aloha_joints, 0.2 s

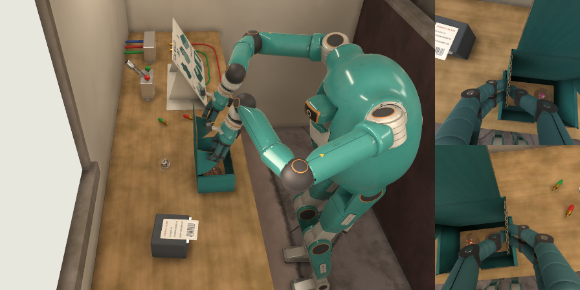R joints 84 46 -63 104 -119 90 -14, 538 -95 176, 43 -2 -90, -6 -100 -1, 0, tips 0 -7 145, 12 7 146, -12 7 146. L joints 81 45 -59 105 -121 93 -14, 533 95 175, 43 2 -90, 7 -100 2, 0, tips 0 7 144, 12 -6 145, -12 -7 146. Torso joints 477. Base. Camera 642 1109 1129, -9 -74 -66, -99 10 2
[1.414, 0.778, -1.022, 1.827, -2.108, 1.619, -0.237, 0.00, 0.000, 0.007, 0.144, 0.012, -0.006, 0.145, -0.012, -0.007, 0.146, 1.468, 0.796, -1.093, 1.810, -2.073, 1.568, -0.237, 0.00, 0.000, -0.007, 0.145, 0.012, 0.007, 0.146, -0.012, 0.007, 0.146, 0.477, 0.000, 0.000, 0.000]

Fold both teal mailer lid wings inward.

[1.361, 0.794, -1.016, 1.916, -2.195, 1.593, -0.093, 0.00, 0.000, -0.020, 0.127, 0.012, 0.015, 0.134, -0.012, 0.017, 0.133, 1.420, 0.814, -1.083, 1.905, -2.159, 1.548, -0.080, 0.00, 0.000, 0.021, 0.126, 0.012, -0.016, 0.134, -0.012, -0.015, 0.134, 0.477, 0.000, 0.000, 0.000]
